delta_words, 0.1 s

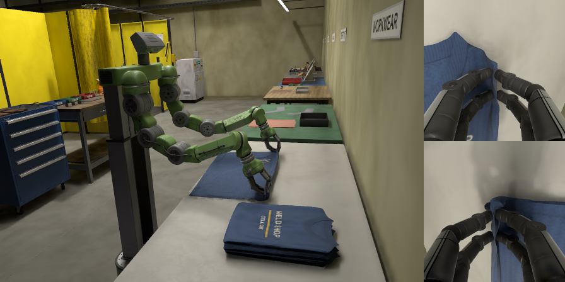R 205 608 1289, 46 88 -11, -85 47 22, 0, tips 18 -7 147, 18 8 148, -18 9 147, -18 -7 148. L 364 608 1850, 46 88 -12, 85 -47 -23, 0, tips 17 6 148, 18 -10 149, -18 -7 148, -18 10 148. Base. Camera 1448, -1 28 96, 100 5 0

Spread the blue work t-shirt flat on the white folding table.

R right 0 tipaway 0t501516490i500473483m500474484r500527483 L away 1 tipaway 0 close 1t502481489i500530482m500527483r500472483
